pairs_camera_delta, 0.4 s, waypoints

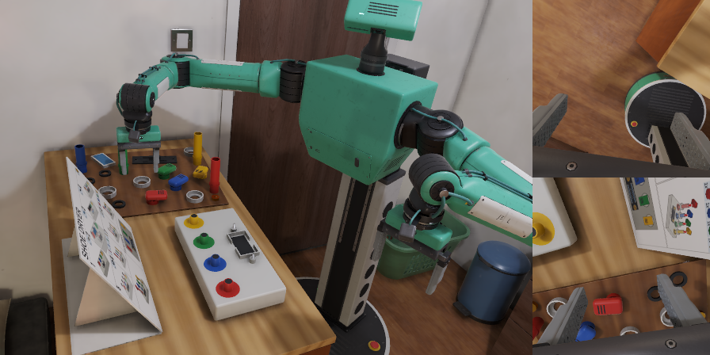R -354 -26 1224, -11 86 50, -94 8 -33, 74. L 270 183 860, -10 86 49, -70 -41 58, 110. Base. Camera 833, 11 -86 -49

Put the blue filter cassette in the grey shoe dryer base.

R: position x=-82 y=-46 z=+119 rotation rx=+1.2 ry=-7.3 rz=-4.9 | L: position x=+0 y=+0 z=+0 rotation rx=+0.0 ry=+0.0 rz=+0.0 | base forward=+0 left=+0 turn_left=+0.0
